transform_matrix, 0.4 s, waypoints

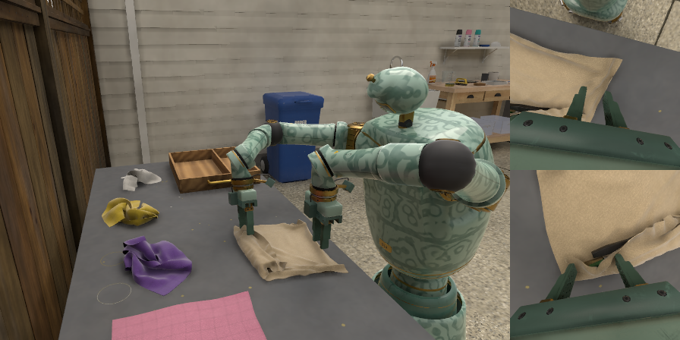R 592 -115 32, 0 23 -97, 0 97 23, 68. L 460 99 82, 0 0 -100, 1 100 0, 30. Base. Camera 886 816 563, -31 -89 -33, -94 33 0
right matrix: -1.000 0.001 0.005 0.592 0.002 0.973 0.229 -0.115 -0.004 0.229 -0.973 0.032; gripper: 0.068
left matrix: -1.000 0.008 -0.001 0.460 0.008 1.000 -0.001 0.099 0.001 -0.001 -1.000 0.082; gripper: 0.030
base: 0.000 0.000 0.000

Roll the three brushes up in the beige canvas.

right matrix: -1.000 -0.001 0.007 0.551 0.000 0.982 0.187 -0.114 -0.007 0.187 -0.982 0.029
